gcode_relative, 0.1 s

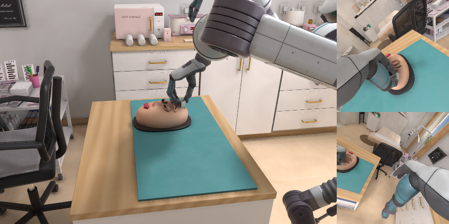R 515 -588 1158, 0 0 -100, 100 0 0, 119, tips 21 -14 152, 30 130 154, 6 130 155. L 641 -231 901, 1 1 -100, -98 -19 -1, 13, tips 22 -39 153, 29 -73 155, 6 -73 153. Base. Camera 678 850 1371, 1 -90 -44, -100 -1 0

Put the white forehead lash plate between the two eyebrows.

T2 G91 G1 X0.0 Y0.0 Z0.0 A0.0 B0.0 C0.0 S0.0
